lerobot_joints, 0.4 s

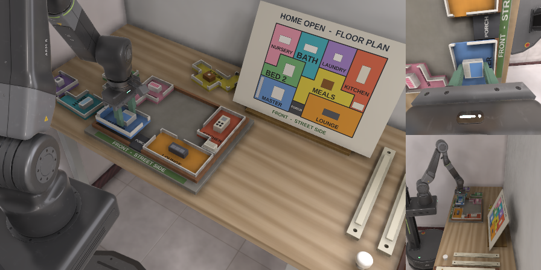R joints -11 39 113 0 29 111, 423 3 57, -1 0 -100, -98 17 1, 42. Torso joints 454. Base. Camera -255 -518 842, 64 26 -72, 39 -92 2
{"j1.pos": -10.8, "j2.pos": 38.6, "j3.pos": 112.8, "j4.pos": 0.0, "j5.pos": 28.8, "j6.pos": 110.8, "grip.pos": 38, "t1.pos": 453.9, "forward.pos": 0.0, "left.pos": 0.0, "turn_left.pos": 0.0}

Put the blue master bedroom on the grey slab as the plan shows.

{"j1.pos": -10.8, "j2.pos": 39.5, "j3.pos": 113.2, "j4.pos": 0.0, "j5.pos": 27.5, "j6.pos": 110.8, "grip.pos": 33, "t1.pos": 453.9, "forward.pos": -0.1, "left.pos": -0.1, "turn_left.pos": 0.0}
